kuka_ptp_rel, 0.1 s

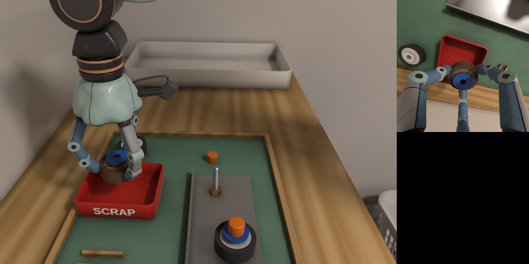R joints -10 39 64 -2 68 -75, 594 103 98, -1 0 -100, 9 100 0, 52, tips 0 -33 147, 30 18 147, -29 17 146. Torso joints 211. Base. Camera 389 488 422, 16 -83 -54, -98 -19 1

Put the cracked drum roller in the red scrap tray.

PTP_REL {A1 0.18, A2 0.30, A3 0.83, A4 0.02, A5 -1.13, A6 -0.15}
GRIP(37.4)
